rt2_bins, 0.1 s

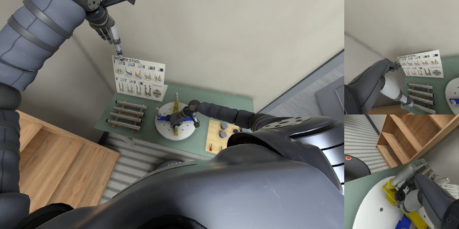R 383 -150 84, 0 0 -100, 9 100 0, 15, tips 11 26 125, 18 67 126, 6 45 69, -10 41 62, -22 40 56. L 603 24 539, 0 0 -100, -100 0 0, 96, tips 15 12 123, 21 -106 124, 4 -106 125, -13 -107 122, -28 -104 102. Base. Head -20 62. Camera 111 -22 820, 44 -16 -88, -34 -94 0

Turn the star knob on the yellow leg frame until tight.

0 128 128 128 128 128 128 253 126 120 130 127 136 130 128 128 128 128 128 128 128 128 128 128 128 128 128 128 128 0 128 128 128 128 128 128 128 128 128 128 128 128 128 128 128 128 128 128 128 128
